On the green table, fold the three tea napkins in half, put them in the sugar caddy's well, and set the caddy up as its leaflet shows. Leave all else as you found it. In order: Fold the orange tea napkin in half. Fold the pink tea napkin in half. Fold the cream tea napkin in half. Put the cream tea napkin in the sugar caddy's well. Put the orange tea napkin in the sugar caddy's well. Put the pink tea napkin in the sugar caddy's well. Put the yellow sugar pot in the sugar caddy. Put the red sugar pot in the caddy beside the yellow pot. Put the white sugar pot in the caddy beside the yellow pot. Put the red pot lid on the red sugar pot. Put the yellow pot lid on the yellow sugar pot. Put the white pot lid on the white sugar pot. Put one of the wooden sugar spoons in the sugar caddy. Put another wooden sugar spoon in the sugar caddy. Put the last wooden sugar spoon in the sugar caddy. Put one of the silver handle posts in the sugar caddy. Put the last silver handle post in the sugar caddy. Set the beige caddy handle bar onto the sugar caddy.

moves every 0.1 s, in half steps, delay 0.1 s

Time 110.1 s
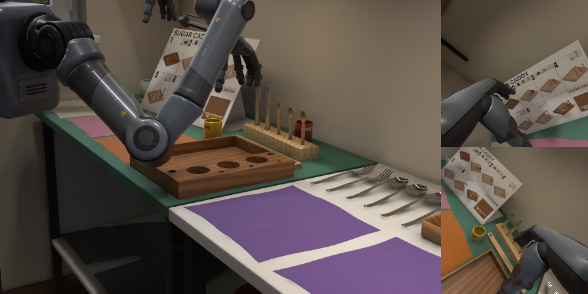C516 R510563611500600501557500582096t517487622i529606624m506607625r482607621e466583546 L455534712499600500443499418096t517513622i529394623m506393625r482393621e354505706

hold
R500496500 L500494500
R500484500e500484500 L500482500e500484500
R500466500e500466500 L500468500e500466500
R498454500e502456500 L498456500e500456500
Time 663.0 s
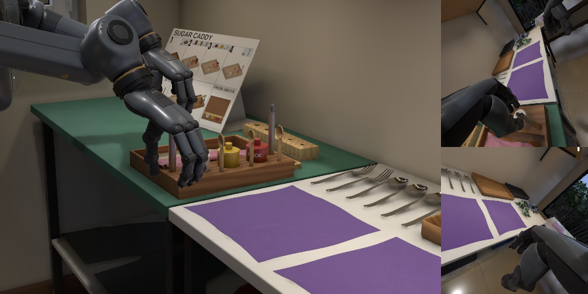C516 R484572473502600499588498452055t516511624i527582625m506583625r484583621e376511454 L475569557504600500411503545022t517472624i525434625m506434625r487459561e431552653

L517478550500482502500r500501504
L523496565500476502500
L526502570499474504500r500500502
L526504570499474504500r500500501
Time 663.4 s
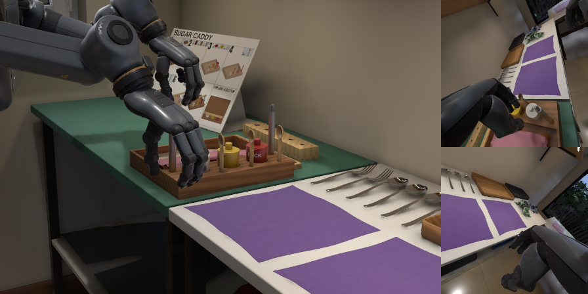C516 R484572473502600499588498452055t516511624i527582625m506583625r484583621e376511454 L479564569502600500405502532022t517472624i525434625m506434625r487460566e430550657

L526504570502474502500
L526504568502474502500e486496532
L529506566500474502500
L533512563500474502500
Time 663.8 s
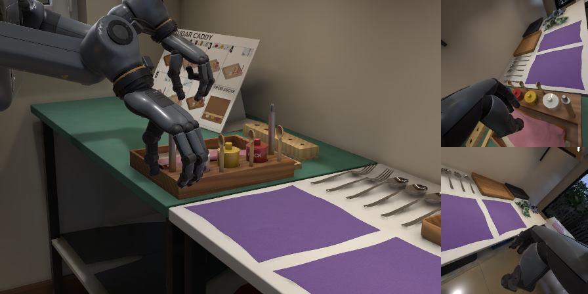C516 R484572473502600499588498452055t516511624i527582625m506583625r484583621e376511454 L485565584500600500401500513022t517472624i525434625m506434625r487460567e427551664

L543520555500476502500
L550526550500478502500
L552528548500476500500
L552528548500476500500
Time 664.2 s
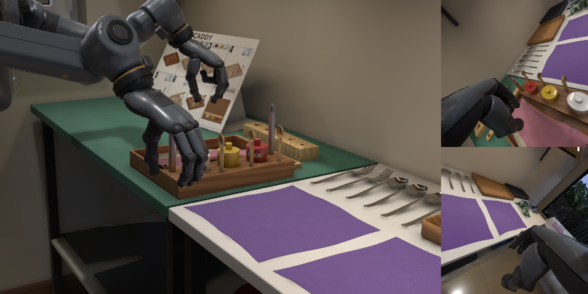C516 R484572473502600499588498452055t516511624i527582625m506583625r484583621e376512454 L494570595498600500400498495022t517472624i525434625m506434625r487460567e424552667

L552528548500476500500
L552528548500478500500
L552528548500478500500e505494497
L553528546500476500500
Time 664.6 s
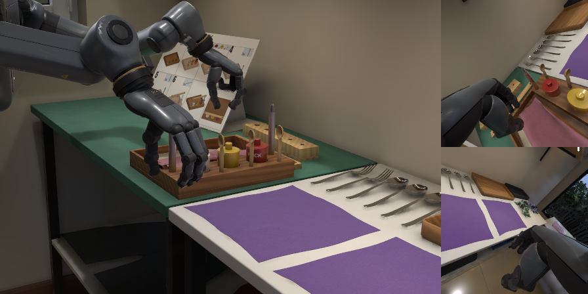C516 R484572473502600499588498452055t516511624i527582625m506583625r484583621e376512454 L506576606497600499403497477022t517472624i525434625m506434625r487460567e424553667

L553528546500476500500
L553530546500478500500
L553532546500478500500
L553536542500480500500
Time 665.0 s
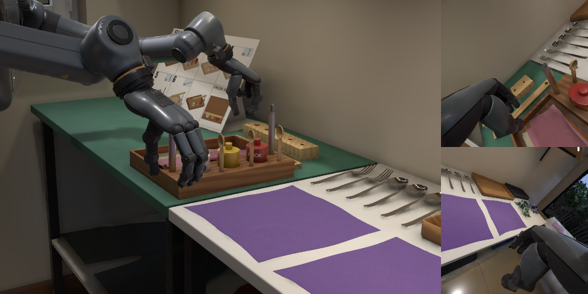C516 R484572473502600499588498452055t516511624i527582625m506583625r484583621e376511454 L517583616497600499408496461022t517472624i525434625m506434625r487460567e426552664

L553538534500484500500
L548544527500488498500
L537550521500492498500
L524548515500494498500
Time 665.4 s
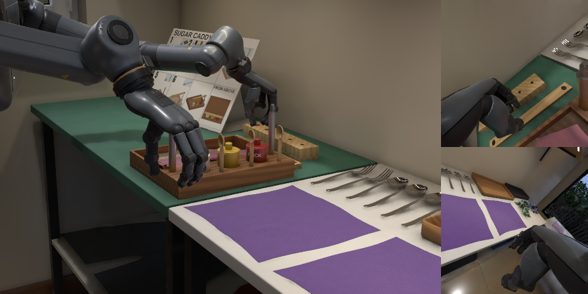C516 R484572473502600499588498452055t516511624i527582625m506583625r484583621e376511454 L528592623496600498413496451022t517472624i525434625m506434625r487460567e429552659

L511536506
L502524500
hold
L498504500
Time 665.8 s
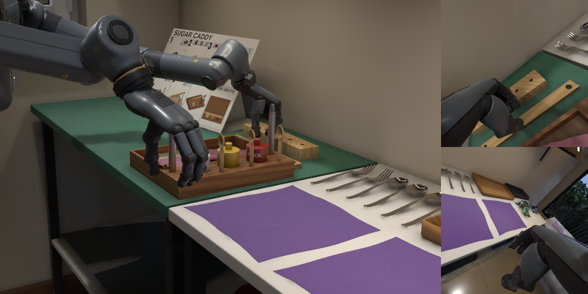C516 R484572473502600499588498452055t516511624i527582625m506583625r484583621e376511454 L530599625497600498414497449022t517472624i525434625m506434625r487460567e429553655

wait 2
L500498500
hold
L500500500i500499500
L500504500e502494502
L500508500t500502500i500499500m500499500
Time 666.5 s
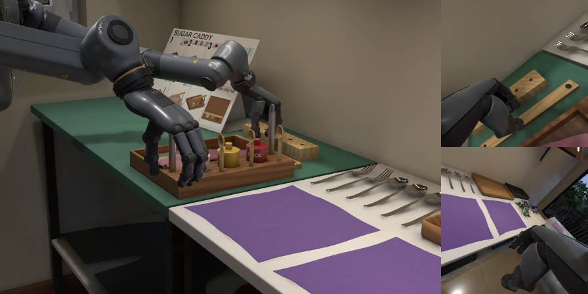C516 R484572473502600499588498452055t516511624i527582625m506583625r484583621e376511454 L530599625497600498414497449022t517472624i525434625m506434625r487460567e429554655

L500512500i500499500
L498516500t500502500i500498500m500498500
L498516500
L500514498t500501500
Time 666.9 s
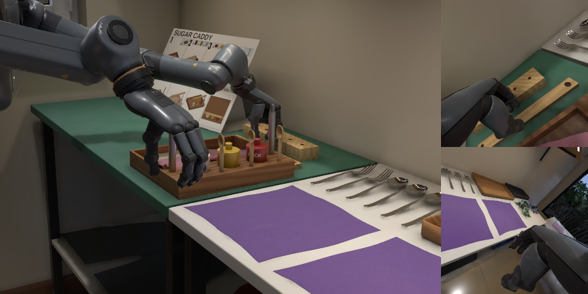C516 R484572473502600499588498452055t516511624i527582625m506583625r484583621e376511454 L530602625497600498414497449025t517474624i525433625m506433625r487460567e429554656

L500512498
L500506500
hold
hold
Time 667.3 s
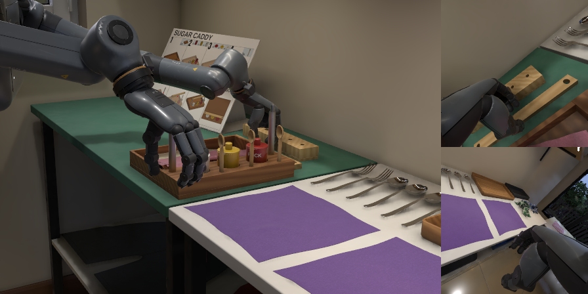C516 R484572473502600499588498452055t516511624i527582625m506583625r484583621e376511454 L530604624497600498414497449027t516475624i525431625m506432625r487460567e429555655

hold
L500500500
L500502500
L500504500
L500506500
L500506500
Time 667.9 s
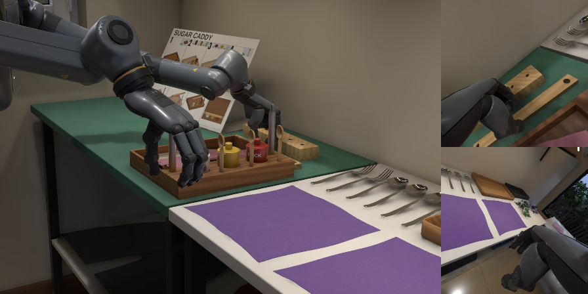C516 R484572473502600499588498452055t516511624i527582625m506583625r484583621e376511454 L530605624497600498414497449027t516475624i525431625m506432625r487460567e429555655

L498508500
L498508500
L500508500
L500510502m500499499
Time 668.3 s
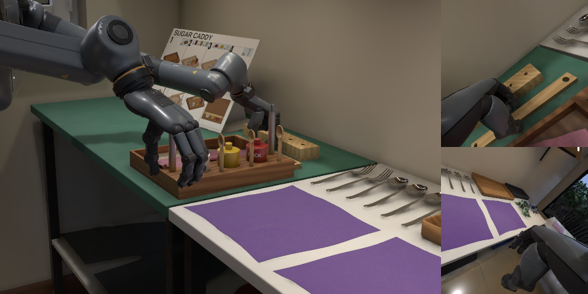C516 R484572473502600499588498452055t516511624i527582625m506583625r484583621e376511454 L530606624497600498414497449027t516475624i525431625m506432625r487460567e429556655

L500510502
L500510502
L500498500m500498500
Lm500498501
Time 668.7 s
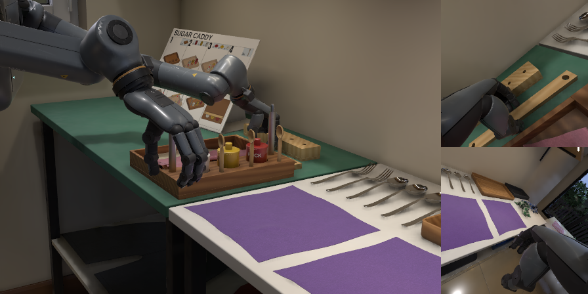C516 R484572473502600499588498452055t516511624i527582625m506583625r484583621e376511454 L530608624497600499414497449027t516475624i525431625m506432624r487460567e428556654

Lm500499501
Lm500500501
Lm500501500
hold
Lt500499500i500501500m500501500
L500500500500498500500m500501500
Lt501497500i500501500
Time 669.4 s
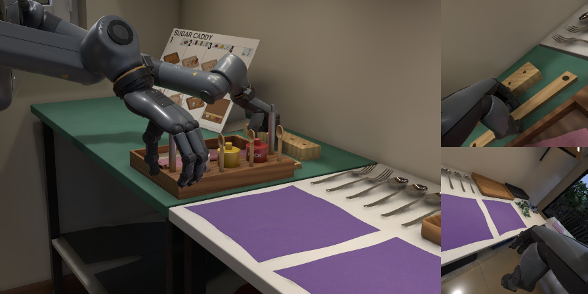C516 R484572473502600499588498452055t516511624i527582625m506583625r484583621e376511454 L530607624497600498414497449027t516475624i525432625m506431625r487460567e428556654

L500502500t501491498i500504499m500504499r500500498
L500504500t500497499i500502499m500502499r500501500
L500506500t500502500i500501500m500501500r500500501
L500508500r500500501
